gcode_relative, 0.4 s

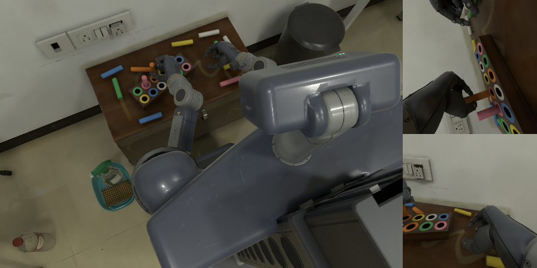R 524 -122 443, 29 56 -78, 96 -13 26, 17, tips 15 25 125, 15 69 126, 7 43 74, -10 40 66, -21 39 60. L 539 86 493, 61 60 -51, -70 71 0, 6, tips 15 -32 124, 16 -61 125, 7 -45 63, -10 -43 56, -22 -42 51. Base. Camera -32 219 1479, 28 -17 -95, -43 -90 4

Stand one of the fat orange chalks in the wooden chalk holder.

T1 G91 G1 X0.0 Y0.0 Z0.0 A0.0 B0.0 C0.0 S16.3
T2 G91 G1 X-0.7 Y1.2 Z-2.5 A0.0 B0.0 C0.0 S0.0
